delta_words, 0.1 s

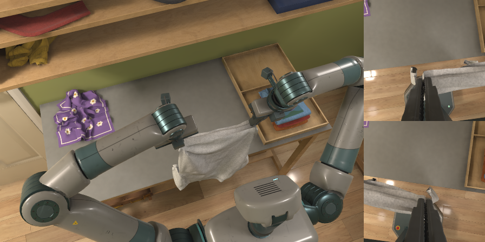R 235 931 521, -19 97 16, 94 13 32, 3. L -17 930 443, 7 97 24, 93 -15 32, 4. Base. Camera 2191, -1 87 49, 100 1 0

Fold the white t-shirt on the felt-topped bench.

R right 0 close 3 L right 0 open 2 B500500500
